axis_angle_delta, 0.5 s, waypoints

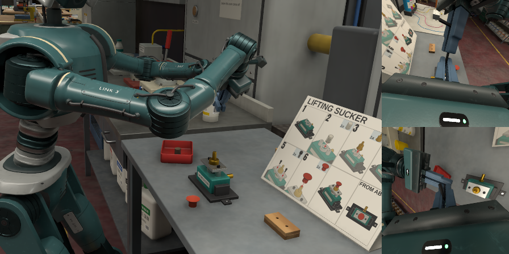R 483 84 267, -14 61 -78, 64 -54 -54, 4. L 478 102 235, 25 -91 -34, -96 -27 0, 4. Base. Camera 417 -1061 547, -2 95 -31, 100 4 5

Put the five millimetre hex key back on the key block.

right position: 0.0 0.0 0.0; gripper: 3.0
left position: 0.0 0.0 0.0; rotation: -0.07 0.68 0.73 0.2; gripper: 0.0
